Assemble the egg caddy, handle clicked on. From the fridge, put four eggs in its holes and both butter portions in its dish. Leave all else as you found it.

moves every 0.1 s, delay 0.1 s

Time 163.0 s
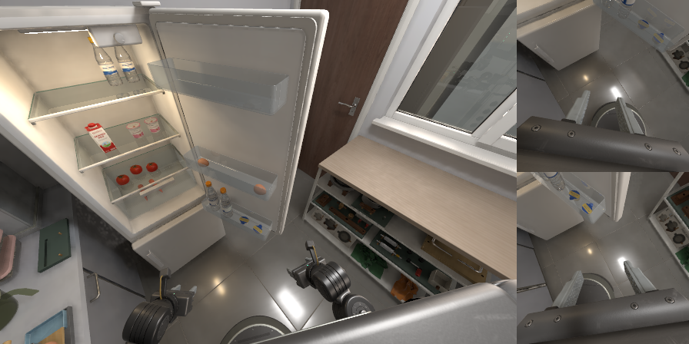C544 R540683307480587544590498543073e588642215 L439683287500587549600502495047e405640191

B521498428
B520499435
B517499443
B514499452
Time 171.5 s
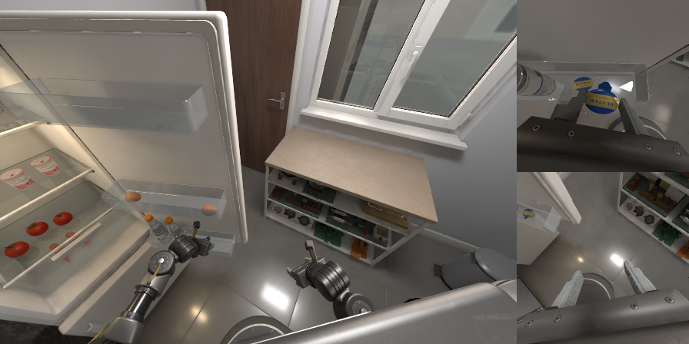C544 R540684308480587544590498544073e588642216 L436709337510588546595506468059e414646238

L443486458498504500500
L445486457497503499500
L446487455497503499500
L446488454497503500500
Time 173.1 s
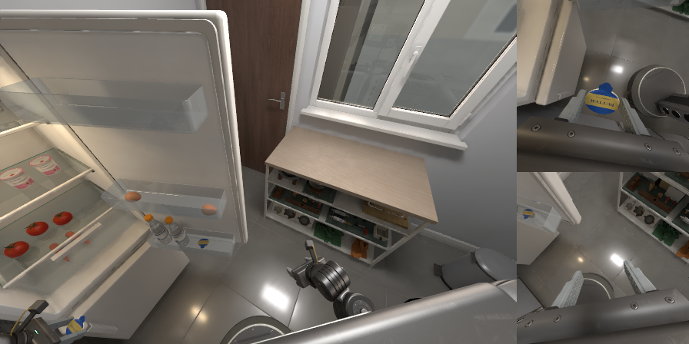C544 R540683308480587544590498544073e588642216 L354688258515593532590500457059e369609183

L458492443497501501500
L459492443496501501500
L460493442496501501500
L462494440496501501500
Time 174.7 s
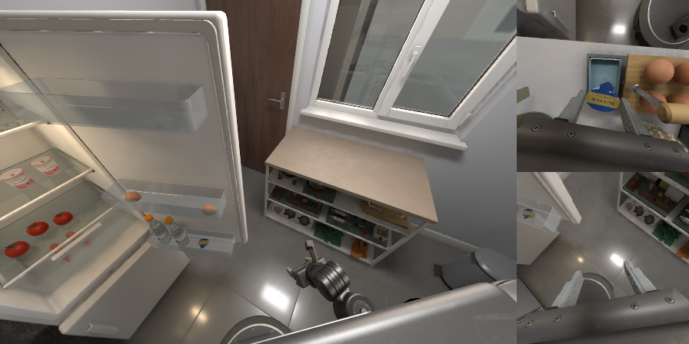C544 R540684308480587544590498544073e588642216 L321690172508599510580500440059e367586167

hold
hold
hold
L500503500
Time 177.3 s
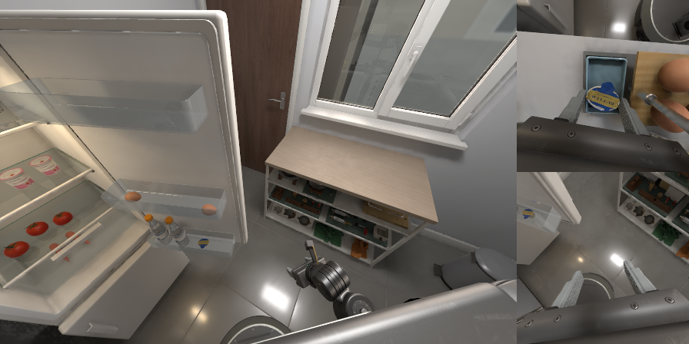C544 R540684308480587544590498544073e588642216 L321700172508599509580500440059e365594175

L500500500500500500504
hold
L500498500
L500493499
L498485500
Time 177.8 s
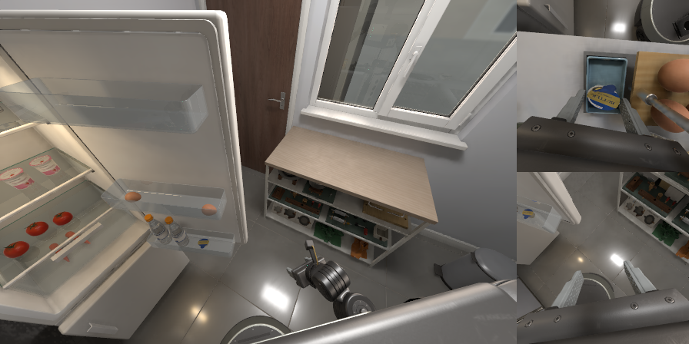C544 R540684308480587544590498544073e588642216 L321700172508599509580499440063e365594175

L493476508500501499500
L488471519499500497500
L484473538497499495500
L486479553496498493500
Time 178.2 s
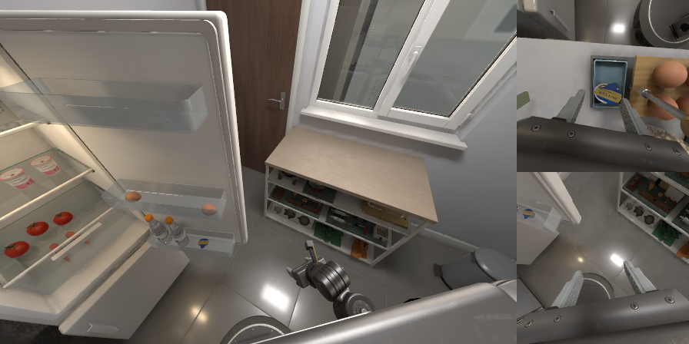C544 R540684308480587544590498544073e588642216 L319692175509599509580498440063e363588174

L495484563497497493500
L507488565498495494500
L520493563500494495500e496499508
L528496562501494497500e499499501
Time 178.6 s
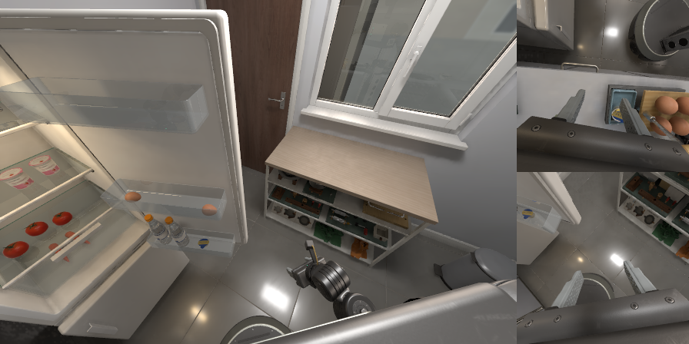C544 R540684307480587544590498544073e589642215 L317685198518598505582488444063e356585185

L535499559502494497500e502503498
L538502560503493498500e503508499
L540504558503493498500e503509501
L542506557504493499500e504514502
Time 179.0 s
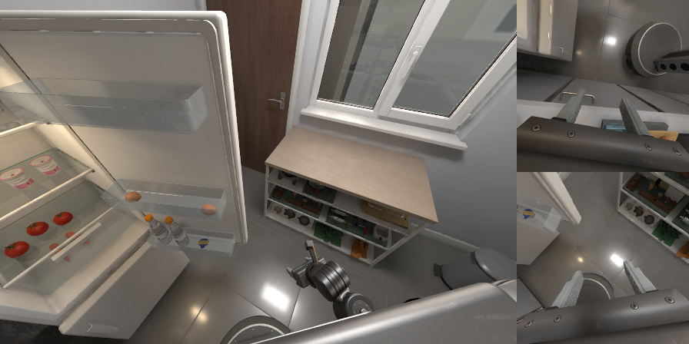C544 R540684308480587544590498544073e588642216 L328685223520598509586486451063e356587186

L545507555504492499500
L546507554505492499500
L546508553505493500500
L546509553505493500500
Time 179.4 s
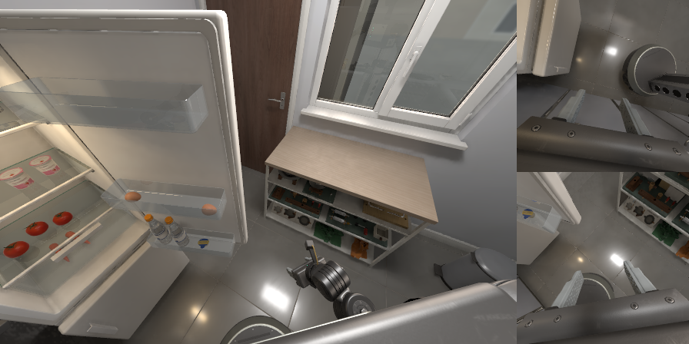C544 R540683308480587544590498544073e588642216 L345687245520597515591488460063e358594187

L547510553505493500500
L547510552505493500500
L548511551505493500500
L548511551506492500500
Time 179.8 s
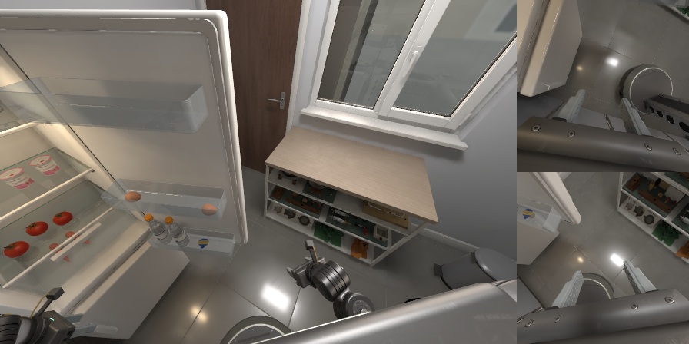C544 R540683308480587544590498544073e589642216 L364691267517596523594491468063e363607194

L547511550506492500500
L546512550506492501500
L545512551506493501500e534538528
L546513551507493501500
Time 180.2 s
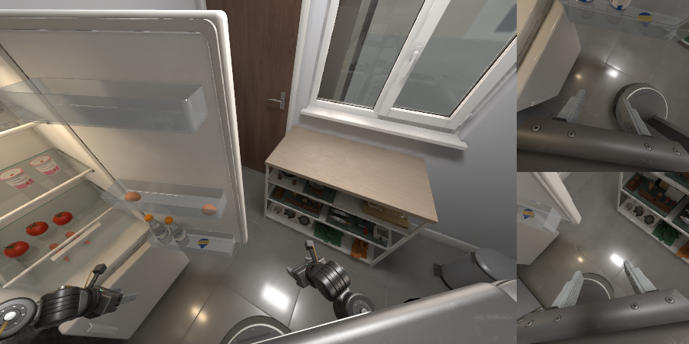C544 R540683308480587544590498544073e588642216 L383696287513594532597494478063e373623204

L545513551507493501500
L545514551507492501500
L543514552507492501500
L542515552507492501500
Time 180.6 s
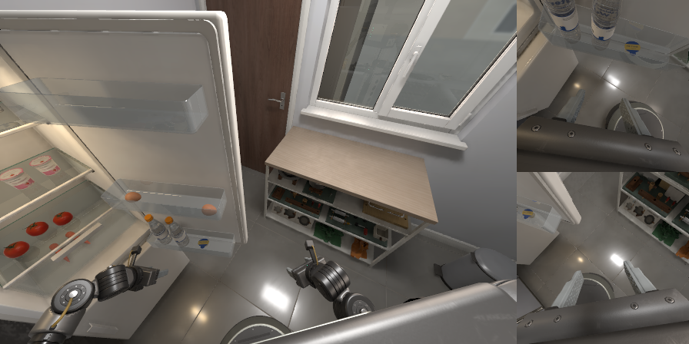C544 R540684308480587544590498544073e588642216 L400702309508591541599496488063e388637216

L540516553508493501500
L538517555509492501500
L534518556509492501500
L529518555509492501500
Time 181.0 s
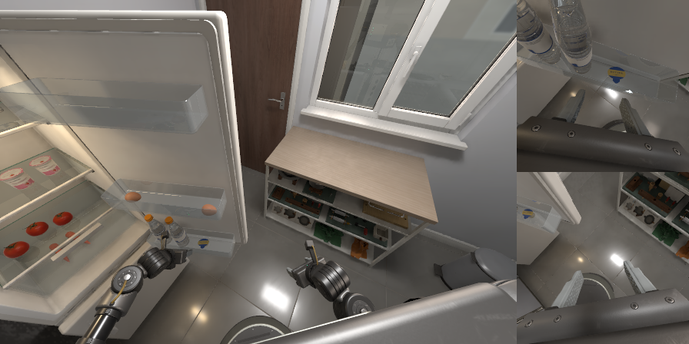C544 R540684308480587544590498544073e588642216 L417708331503586551600498498063e404644229

L521514545508494501500
L514511533506496500500
L505506516504498500500
L499502505
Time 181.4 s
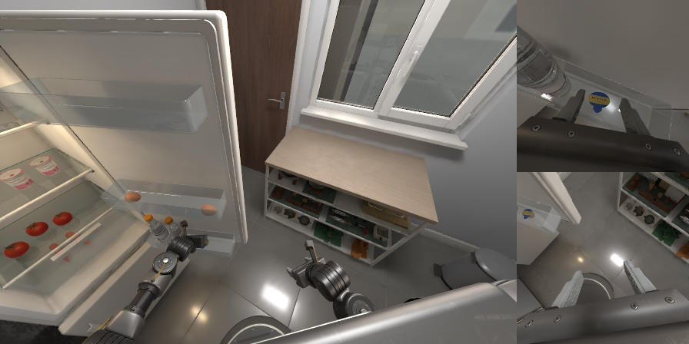C544 R540684307480587544590498544073e588642215 L427714349498581559600498506063e415645244

hold
hold
L500502500499500500505
L500507500495500500500
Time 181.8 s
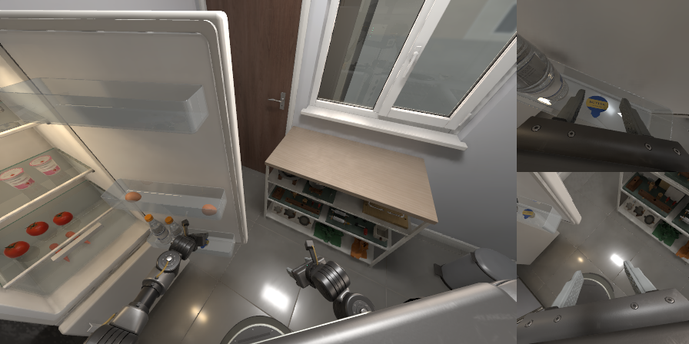C544 R540684308480587544590498544073e588642216 L427715351498579561600498507063e416645246

L499513500491500501500
L498521500486500501500
L498527499483501501500
L500527500487501501500
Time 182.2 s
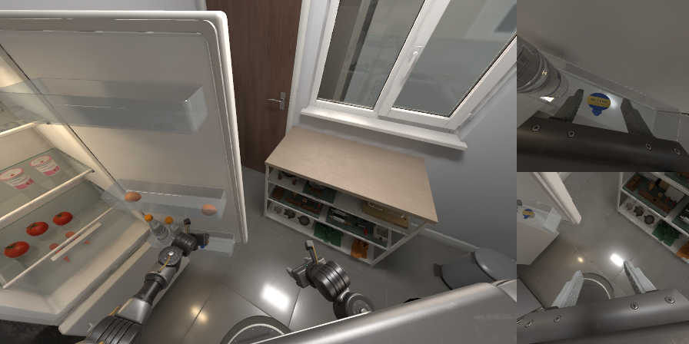C544 R540684308480587544590498544073e588642216 L426720351497586551600499507068e418644252

L500525499
L500521499
L499517499
L500513500
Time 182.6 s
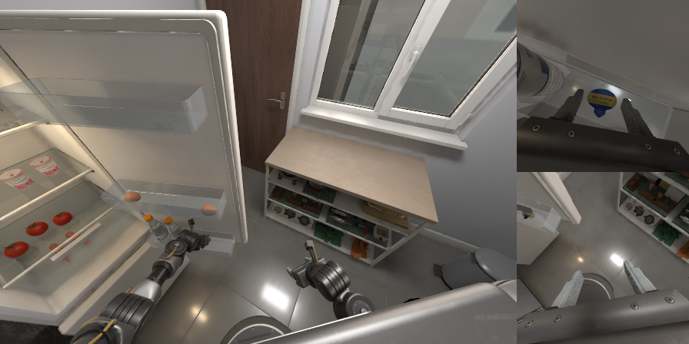C544 R540684308480587544590498544073e588642215 L426730351497591541600501506068e422640262

L500511500
L500508500
L500505500
hold
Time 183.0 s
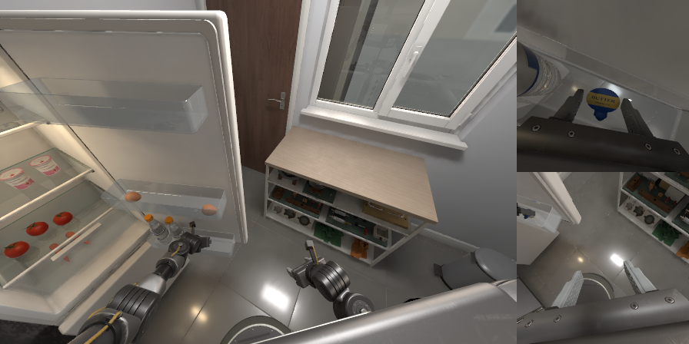C544 R540684308480587544590498544073e588642215 L427735351497591541600501506068e424639266

hold
hold
L499500500500500500491
hold
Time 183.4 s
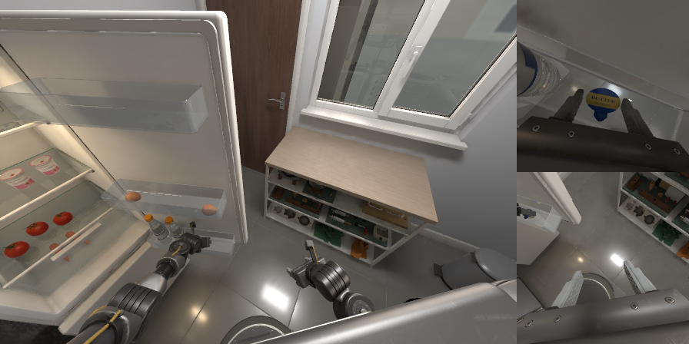C544 R540684308480587544590498544073e588642216 L427736351497591541600501506068e425639266

L500500500
hold
hold
L500500500
hold
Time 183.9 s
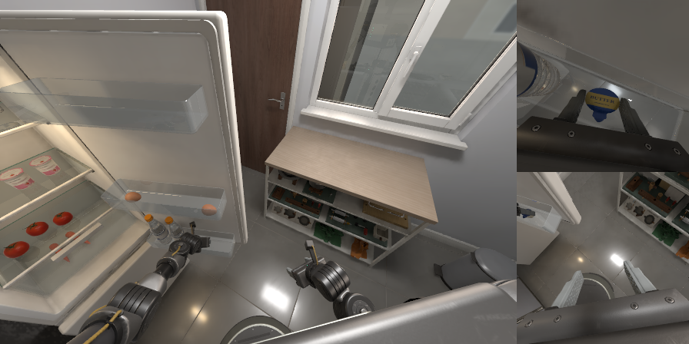C544 R540684308480587544590498544073e588642216 L426736351497591541600501506060e425639266

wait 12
L500495500
L500489500
L500477500504500499500
L500466500508500499500
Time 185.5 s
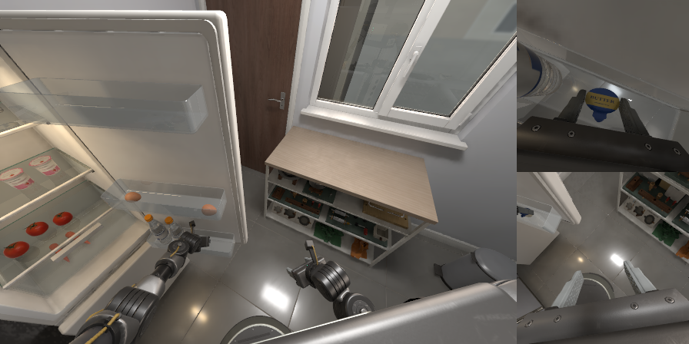C544 R540684308480587544590498544073e588642215 L426733351497591542600501506060e423639264

L498457496513500498500
L494453492516498498500e476512450
L481460476509488500500
L467470461500477502500
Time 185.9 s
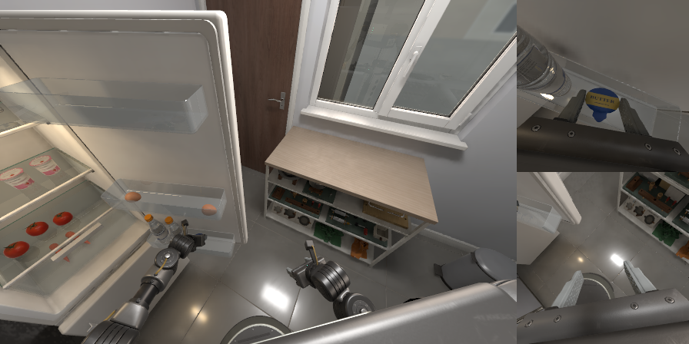C544 R540684308480587544590498544073e588642216 L424715349497582557600498509060e416645248

L457480450495471501500
L452486446494470501500
L449490444494471501500
L449492444495472501500
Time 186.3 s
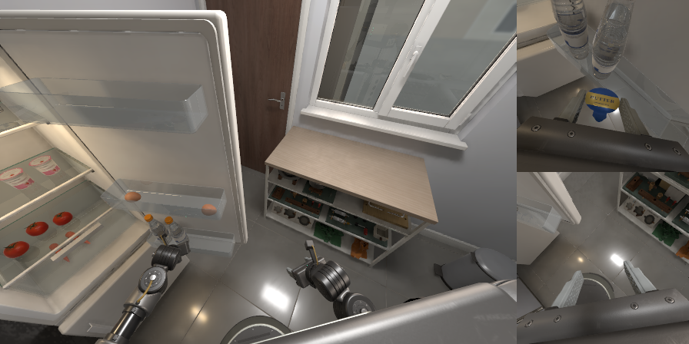C544 R540684308480587544590498544073e588642216 L407707329476586546589501545060e411647230

L449493443495472500500
L450493442495473500500
L451493441495474500500
L452494441496474500500
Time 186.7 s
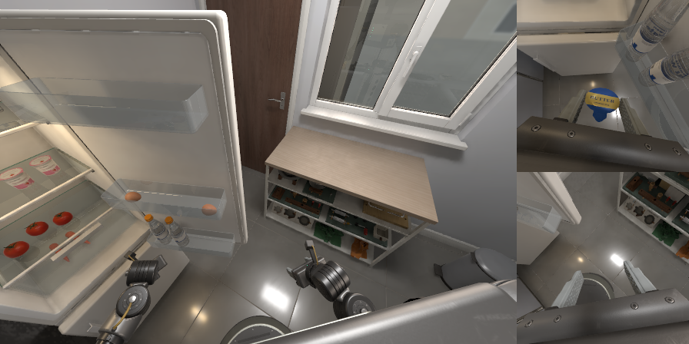C544 R540684308480587544590498544073e589642216 L388704305462588528567505574060e405645216

L452495441496474500500
L453495441496474500500
L455494439497474500500
L457494439497474500500
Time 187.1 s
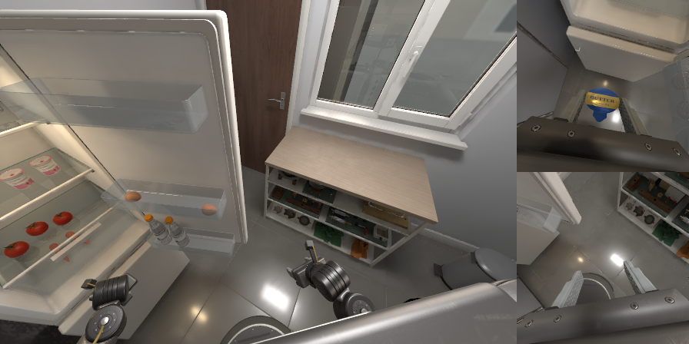C544 R540684308480587544590498544073e589642216 L369701282456589509537509593060e403642204

L458494437497473500500
L460493438498473500500
L461493436498473500500
L463493435498473500500
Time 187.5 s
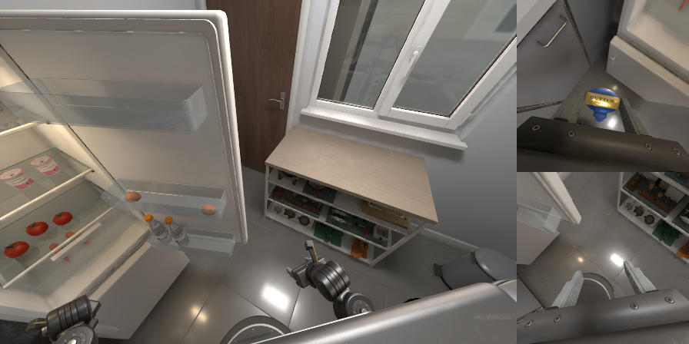C544 R540684308480587544590498544073e588642216 L353698257457590491501511599060e406641194

L465494434499473500500
L466493433500472501500
L470493432500471501500
L472492432500471501500
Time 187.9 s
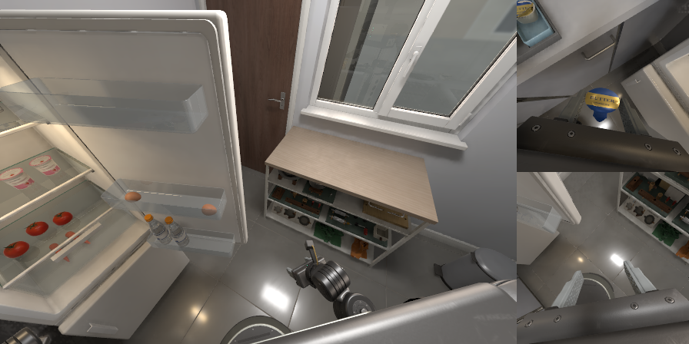C544 R540684308480587544590498544073e588642216 L340695230463590475465511593060e411641190

L475492431501471501500
L477492430502470502500
L480492430503470503500
L484493432504471504500
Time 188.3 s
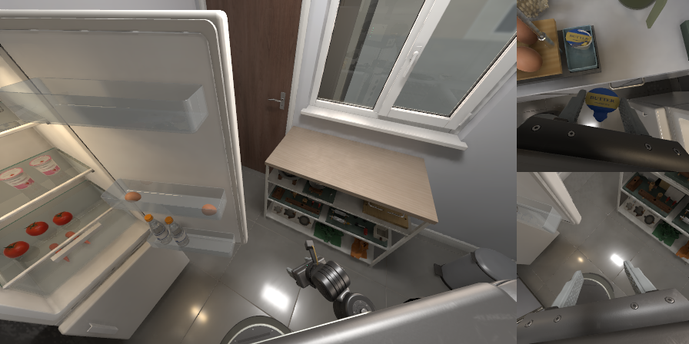C544 R540684308480587544590498544073e588642216 L330692203474590465430508571060e412641189

L490494443504475504500
L494496457503481503500
L497498477502489502500
L499500492
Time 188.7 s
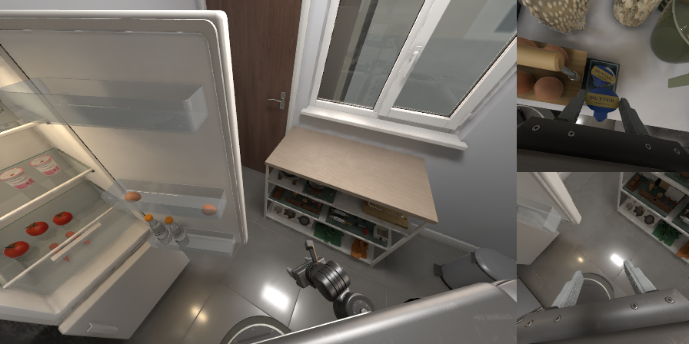C544 R540683308480587544590498544073e588642216 L327690182481591464412501547060e410642191

hold
hold
L500500499499500500500
hold
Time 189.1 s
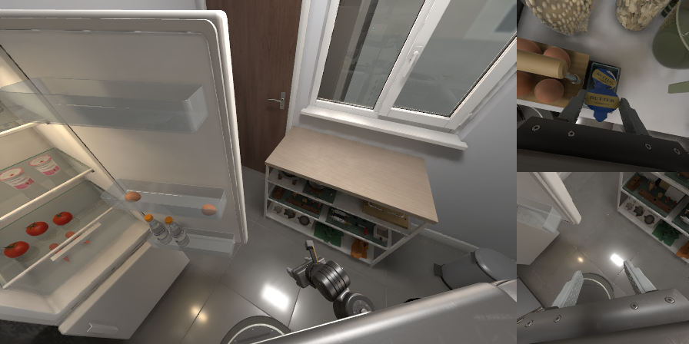C544 R540684308480587544590498544073e588642216 L326690181482591463411500545060e410642192

hold
hold
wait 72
L500503500
L499508500
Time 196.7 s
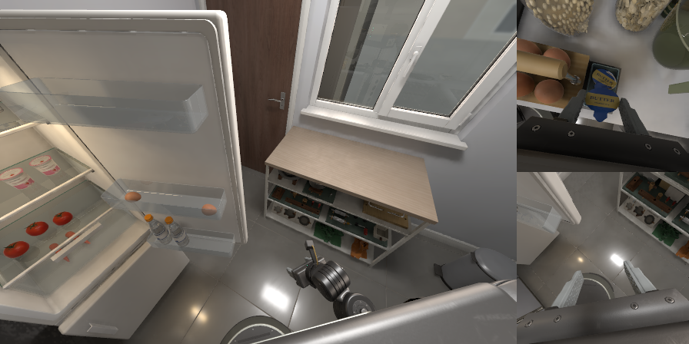C544 R540684308480587544590498544073e588642216 L326690181482591463411501545060e410641191

L499513500
L499515500
L499514501
L500511500
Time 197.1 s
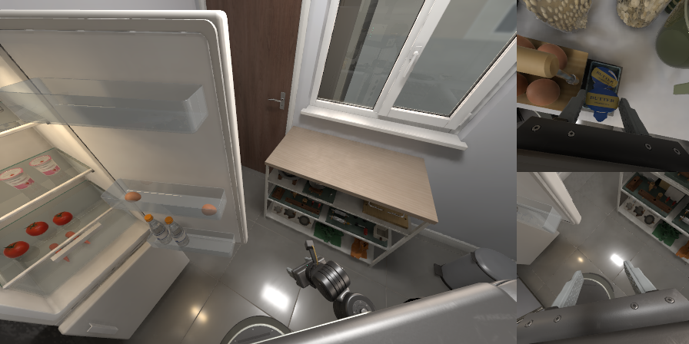C544 R540684308480587544590498544073e588642216 L326694181482591463411501545060e410643195

L500509500
L501508499
L500506500
L501504500
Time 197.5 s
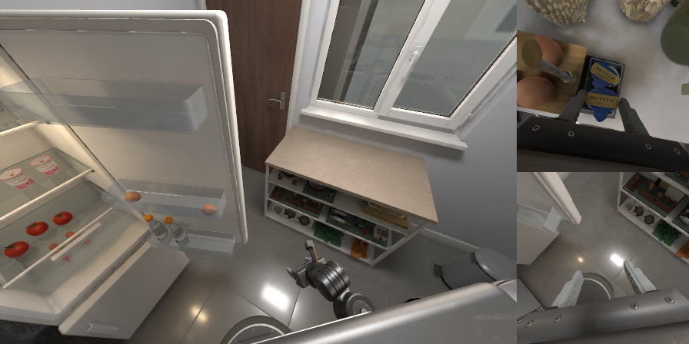C544 R540684308480587544590498544073e588642216 L326698181482591463411501545060e410644198

hold
hold
hold
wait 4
L500500500500500500503
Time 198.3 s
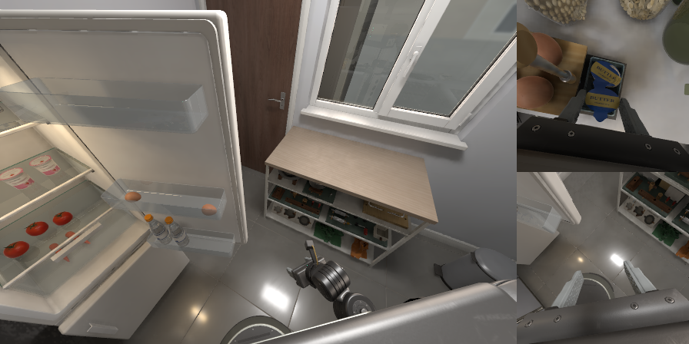C544 R540684308480587544590498544073e588642216 L326700181482591463411501545060e411644199

hold
hold
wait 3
L501492502
L501484506500501500500
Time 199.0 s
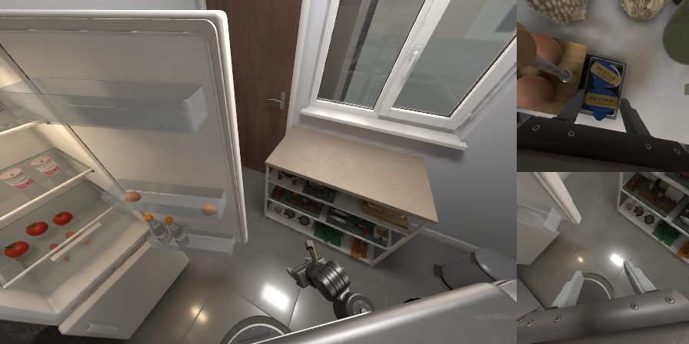C544 R540684308480587544590498544073e588642216 L326700181482591463411501545063e411644199

L498478516499506500500
L496477529498512501500
L493482547496521502500
L491489560494528503500
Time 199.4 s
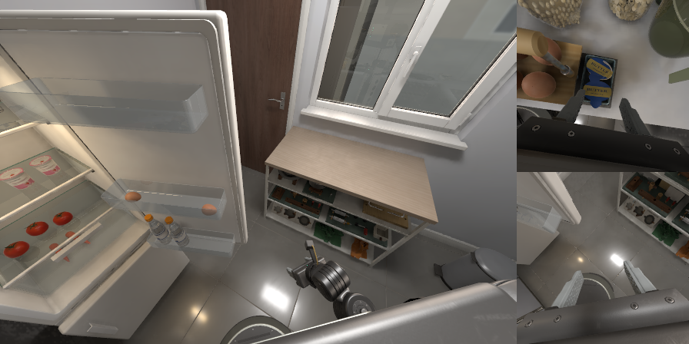C544 R540684308480587544590498544073e588642216 L325692187478590463415501553063e410642193

L493493568493532503500
L497494571494533503500
L504494572495534502500
L510495571495533501500
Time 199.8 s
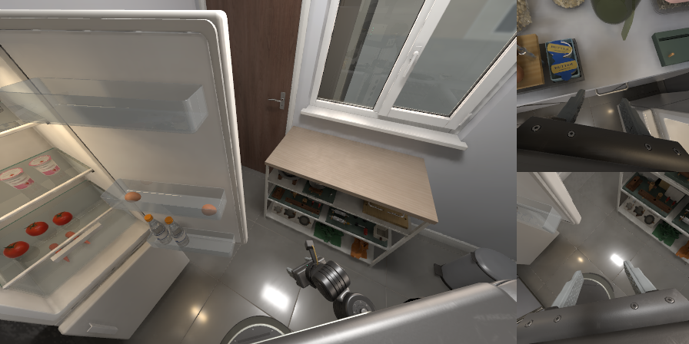C544 R540684308480587544590498544073e588642216 L322688213460586468444504582063e407640191

L517495571496533501500
L523496570496533501500
L530497567497533501500e492497500
L536498565497533500500e493497501
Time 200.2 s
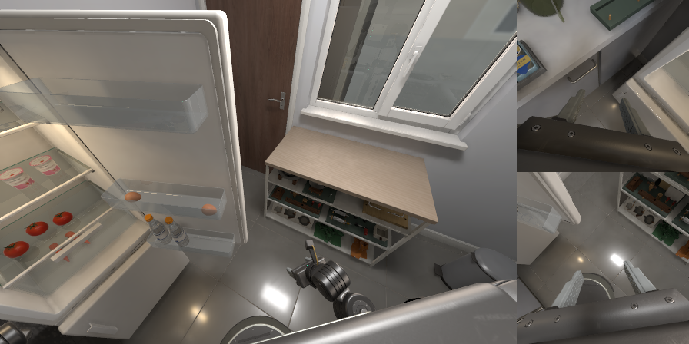C544 R540684308480587544590498544073e588642216 L328686241447583484486510598063e403639191

L542499560498532499500e495499503
L547499556498531499500e497500506
L553500551499531499500
L558499547499531498500
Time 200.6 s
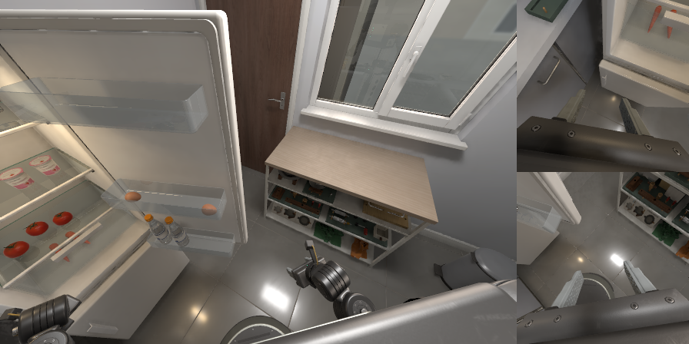C544 R540683308480587544590498544073e588642216 L344686266445583504529515595063e398637191

L563500540499530498500
L566500536499529498500
L568500529500529497500
L571500524500529496500
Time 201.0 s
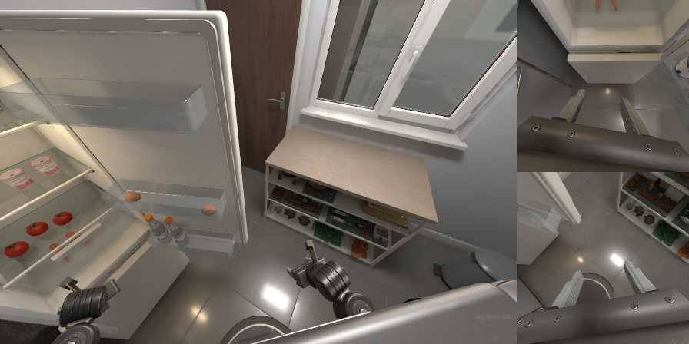C544 R540684308480587544590498544073e588642216 L368686282452585523565516574063e395636193

L574499517501528496500
L574498512501527497500e491497505
L576498506501527496500e490497506
L575497501501527495500e495500506
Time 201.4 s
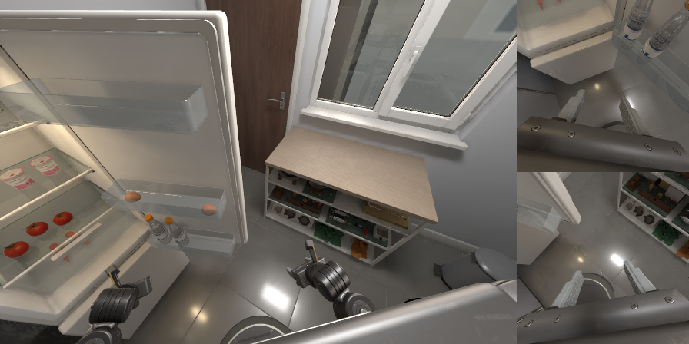C544 R540684308480587544590498544073e588642216 L397686290469587539589512544063e394636195

L576496496501527494500e502503504
L574494491501525495500e508505503
L562494490501521495500
L546495492501515496500
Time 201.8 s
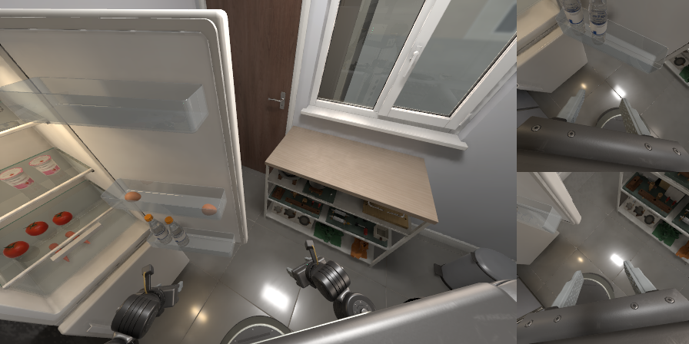C544 R540683308480587544590498544073e589642216 L426685289491588547599506509063e393636197

L524498495500508498500
L509499498500503499500
hold
hold
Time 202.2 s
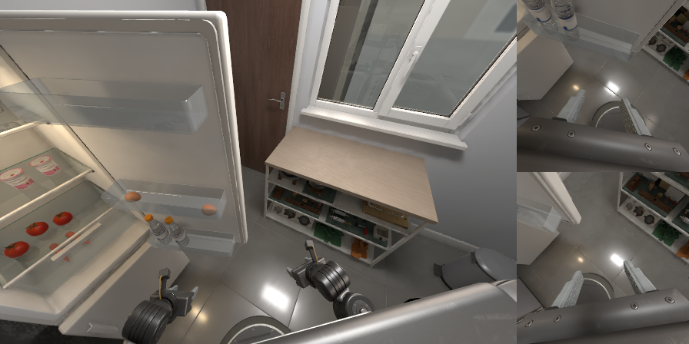C544 R540684308480587544590498544073e588642216 L438684287500588548600502495063e396637196

hold
hold
B500500501
L500500500 B499500508
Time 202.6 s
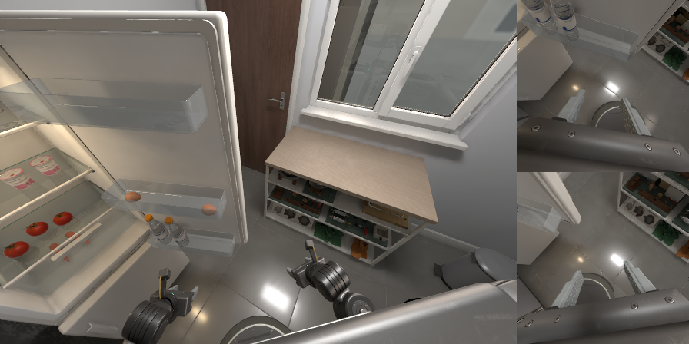C544 R540684308480587544590498544073e588642216 L438684287500588548600502495063e396637196

B497500521
L500500499 B494500538
B491500553
R499499499 B489499565
